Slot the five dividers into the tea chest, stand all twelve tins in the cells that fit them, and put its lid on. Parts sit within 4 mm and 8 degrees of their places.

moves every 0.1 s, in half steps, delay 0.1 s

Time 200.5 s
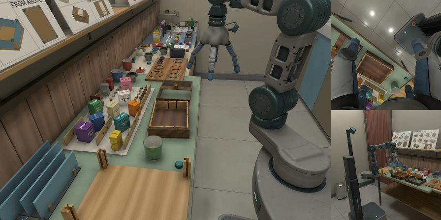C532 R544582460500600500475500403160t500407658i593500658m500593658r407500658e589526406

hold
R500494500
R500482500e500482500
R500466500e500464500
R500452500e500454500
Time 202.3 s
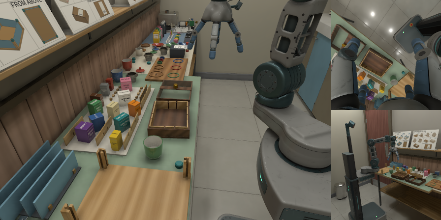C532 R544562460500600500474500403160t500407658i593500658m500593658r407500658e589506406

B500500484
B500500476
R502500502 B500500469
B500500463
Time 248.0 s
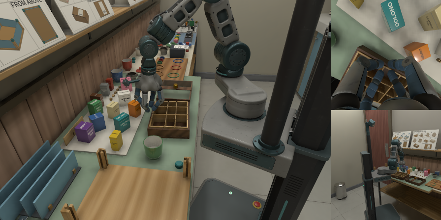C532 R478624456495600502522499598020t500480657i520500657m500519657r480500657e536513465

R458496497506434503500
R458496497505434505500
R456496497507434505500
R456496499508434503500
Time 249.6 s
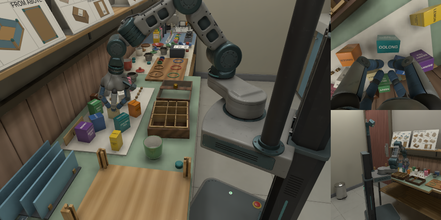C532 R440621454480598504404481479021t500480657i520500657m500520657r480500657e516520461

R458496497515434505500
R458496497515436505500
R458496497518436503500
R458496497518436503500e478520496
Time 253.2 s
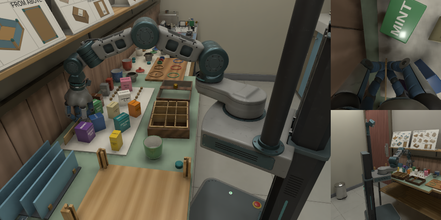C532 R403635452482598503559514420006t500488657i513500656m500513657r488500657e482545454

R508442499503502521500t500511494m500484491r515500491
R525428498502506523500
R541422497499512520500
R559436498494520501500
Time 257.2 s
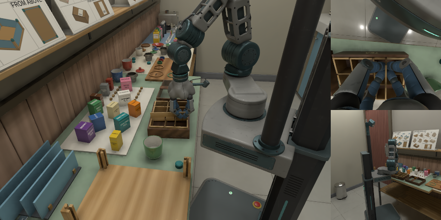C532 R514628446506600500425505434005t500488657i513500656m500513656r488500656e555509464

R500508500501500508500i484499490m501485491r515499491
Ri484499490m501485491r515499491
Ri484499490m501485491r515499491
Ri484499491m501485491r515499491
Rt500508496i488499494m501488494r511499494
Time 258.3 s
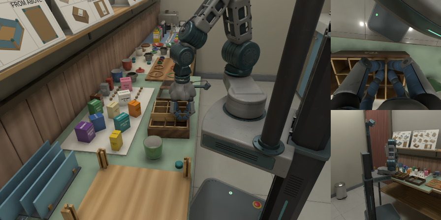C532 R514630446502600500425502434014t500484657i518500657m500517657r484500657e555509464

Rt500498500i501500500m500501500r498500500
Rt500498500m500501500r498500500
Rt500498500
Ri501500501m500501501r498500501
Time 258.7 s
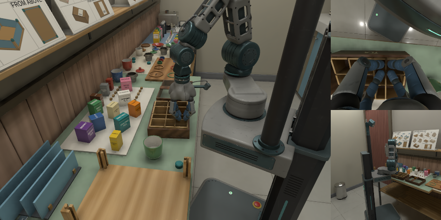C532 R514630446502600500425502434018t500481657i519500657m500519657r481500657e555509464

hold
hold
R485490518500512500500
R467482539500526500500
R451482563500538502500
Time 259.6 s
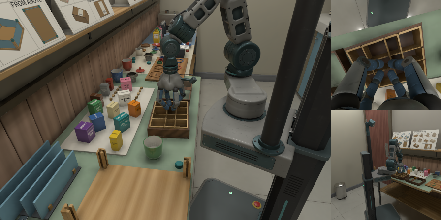C532 R501626463501600500406501466020t500480657i520500658m500520658r480500658e552510468

R431494586501554504500t500494500i505500500m500506500r494500500
R431494586501554504500t500482500i517500500m500518500r482500500
R431496586501554504500t500477500i524500500m500524500r476500500
R429496586499554504500t500481500e454528535
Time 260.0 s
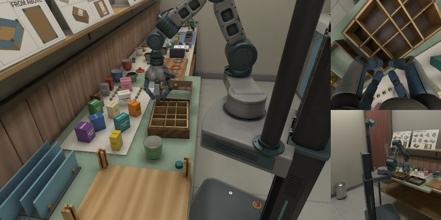C532 R484624484498600500401498511041t500469657i529500658m500530658r470500658e539515476

R429494586499554504500e458530536
R431494586499554504500
R431494584501554506500
R431496584499554506500
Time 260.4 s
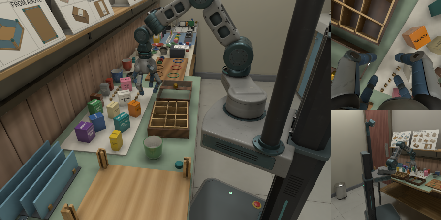C532 R469623502497600500413497550070t500455657i545500658m500544658r455500658e529522485

R431494586499554506500
R431494586499554504500
R429496584499554504500
R431498584497552506500
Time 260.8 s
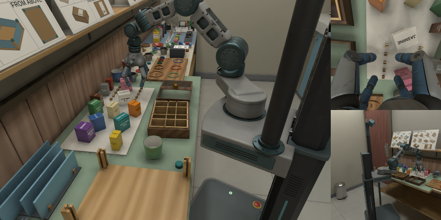C532 R454622521494600501441496580070t500455657i545500658m500544658r455500658e516530493

R436498581497550506500
R446502566499542504500
R458506548499532504500
R476504524502516502500
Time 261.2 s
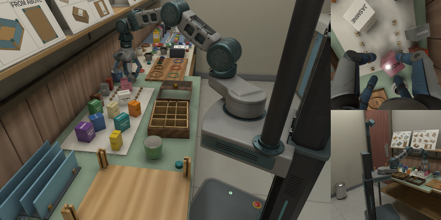C532 R443622536493600500469497595071t500455657i545500658m500545658r455500658e507539499

R492500509502504502500
R500498500502500502500
hold
R500504500
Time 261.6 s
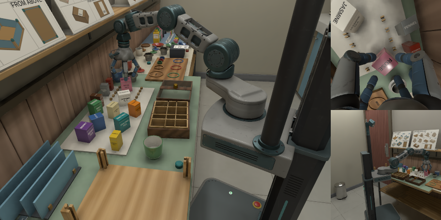C532 R440622539491600501476497597071t500455657i545500658m500545658r455500658e505542500

R498514500499498494500
R496526499498498488500
R496532499498498488500
R498532500500500490500t500506500i493500500m500493500r506500500
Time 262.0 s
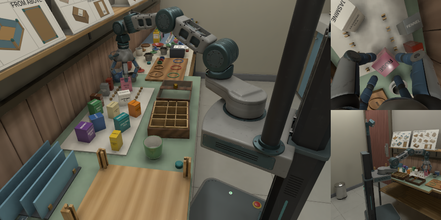C532 R440625539496600500475499597071t500455657i545500658m500545658r455500658e502546500

R502522500t500512500i487500500m500487500r512500500e488524500
R500516498t500512500r512500500
R500508500t500502500i496500499m500496499r504500499
Rt500502498i492500497m500495497r508500497
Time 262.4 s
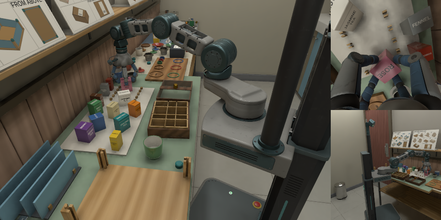C532 R439630539500600500475500597052t500464658i537500658m500535658r462500658e498551500

Rt500505497i486500494m500489495r513500495
Rt500507497r514500495
R500498500
R502484500500500502500
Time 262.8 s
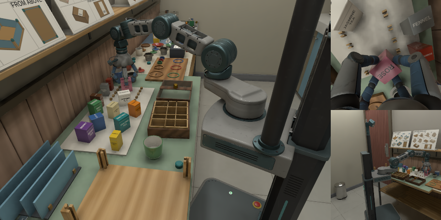C532 R439631539500600500475500597050t500465656i536500657m500534656r463500657e498551500

R502464498501498504500
R507444497502498511500
R510434489502496512500
R523430469500486502500
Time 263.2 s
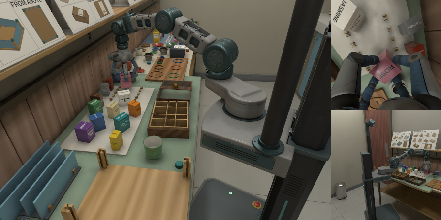C532 R441621538494600502474497596050t500465656i536500657m500534656r463500657e504542499

R533436447498474489500
R542456428498466488500
R554476420499460492500e553448462
R562490417499458496500
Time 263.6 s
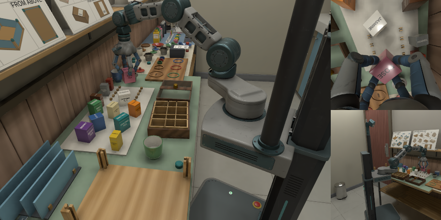C532 R448611526499600501455499589050t500465656i536500657m500534656r463500657e510533494

R561498415498458498500
R557502412498458498500
R559502412498458498500
R561500415498460500500
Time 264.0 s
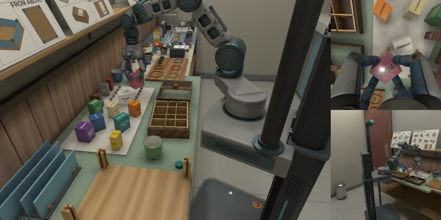C532 R461611508500600501430499571050t500465656i536500657m500534656r463500657e523522485

R561502415498460500500
R559502414498458498500
R559502414500458498500
R558502416500460498500
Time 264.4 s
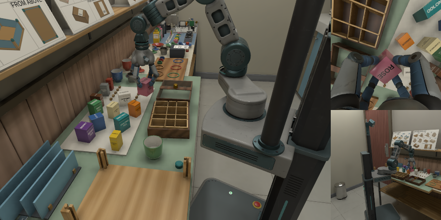C532 R474611489500600501411499546050t500465656i536500657m500534656r463500657e536515478

R558504416498460498500
R556508420498462498500
R551512427498464498500
R539518446498472498500
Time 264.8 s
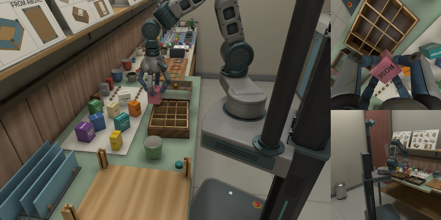C532 R486613472500600501402499519050t500465656i536500657m500534656r463500657e547510471

R524522463498482500500
R511516482
hold
hold
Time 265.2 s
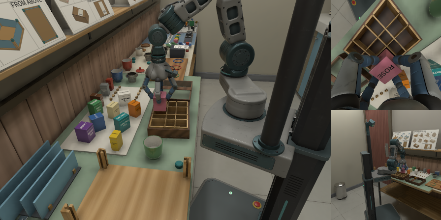C532 R490617465500600500400500507050t500465656i536500657m500534656r463500657e549509469

Ri487499495m500491497r514499495
Ri487499495r514499495
R500504500502500500500i487499496r514499495
R498508500t500505499i487499496r514499495
R498514500i487499496r514499495
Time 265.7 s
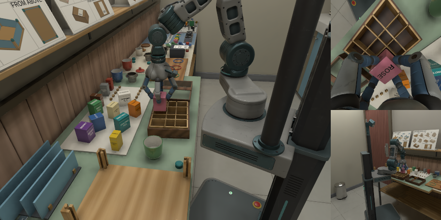C532 R490617465500600501400500508050t500465656i536500657m500534656r463500657e549510469

R500516500i487499496r514499495
R500520500i487499496r514499495e498512498
R500524500i487499496r514499495e492510499
R502528500i487499496r514499495
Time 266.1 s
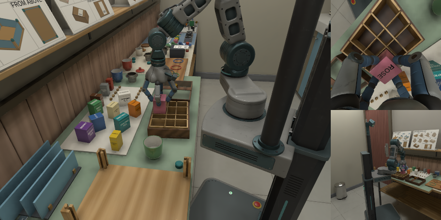C532 R490621465500600501400500507050t500464657i537500657m500534656r463500657e547511469

R498530500500500502500i487498496r514498495
R500526500i487498496r514498495
R504522501i487498496r514498495
R502518500i487498496r514498495
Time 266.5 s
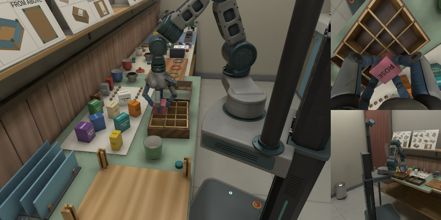C532 R490627465499600501400499508050t500464657i537500657m500534656r463500657e544513469

R498510500i487498496r514498495
R500504500i487498496r514498495
Ri487498496r514498495
Ri487498496r514498495
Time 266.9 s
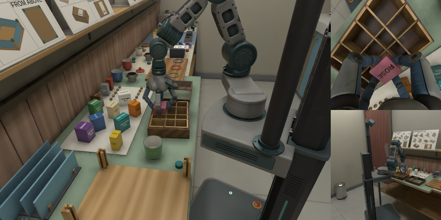C532 R490630465499600501400499508050t500464657i537500657m500534656r463500657e542513469

Ri487498496r514498495
Rt500504499i490499497m500494498r510499497
R500502500t500501499i497499499m500498499r504499499
R500504500t500499500i501500500m500501500r499500500
Rt500497500i503500500m500503500r497500500
Rt500497500i503500500m500503500r497500500
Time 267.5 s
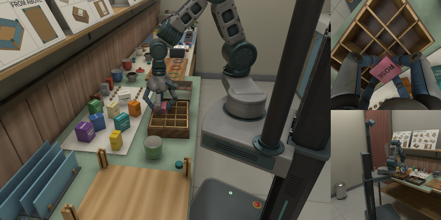C532 R490630465499600501400499508053t500463656i538500657m500535657r462500657e541514468

Rt500497500
Rm500504500
R498496500t500495500i504500500m500507500r496500500
R498476500t500495501i504500500m500507501
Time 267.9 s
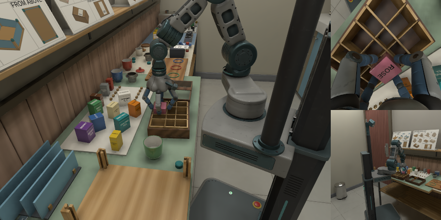C532 R490630465499600501400499508059t500460657i540500657m500538657r459500657e542513468

R493454505500504500500
R474442520500520500500i502500500r498500500
R452444535500536498500
R431464549500548498500
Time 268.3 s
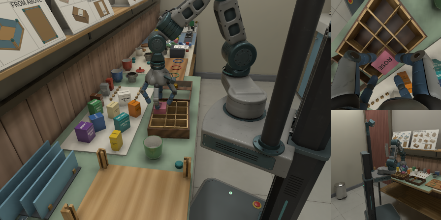C532 R488622467498600501401498514070t500455657i544500657m500544658r456500657e545512469

R420488558500556500500
R415506561500560500500
R417514561500560500500
R417518561500560502500
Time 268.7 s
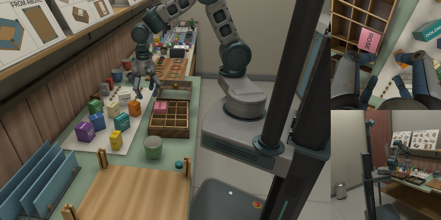C532 R470618480500600501417500556070t500455657i545500657m500545658r455500657e529517474

R417518561500558502500e431544527
R419516560500558502500e431548527
R424516556502556502500
R436514546502546500500
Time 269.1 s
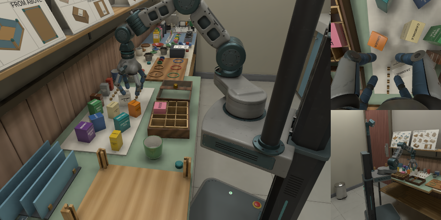C532 R454621492501600500444501583070t500455657i545500657m500545658r455500657e517524479

R452510535502534500500
R474506520502518502500
hold
hold
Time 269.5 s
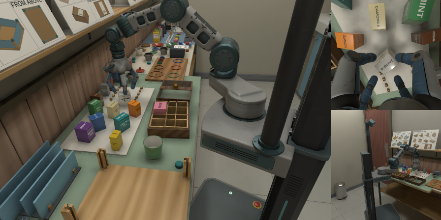C532 R444623499501600500468500595070t500455657i545500657m500545658r455500657e508531482

hold
R498514500
R498528500
R500530498498498502500
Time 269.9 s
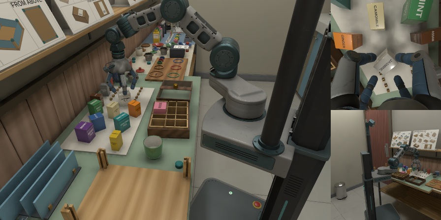C532 R443625499500600501468500595070t500455657i545500657m500545658r455500657e507532482

R502524498t500506500i495500500m500494500r505500500
R502518500500500500500t500512500i489500500m500488500r512500500
R500514500t500512500i489500500m500488500
R498508500t500512500i489500500m500487500r512500500
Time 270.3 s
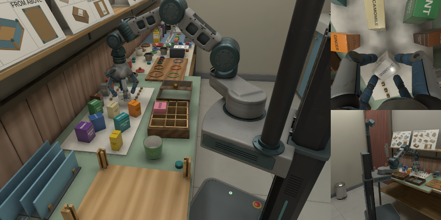C532 R444630499500600500467500594060t500461658i540500657m500540658r459500657e506533482

Rt500500499i498500499m500498499r502500499
Rt500500498i494500497m500497497r507500497
Rt500503497i488500495m500493495r513500495
Rt500506498i487500496m500490496r515500495
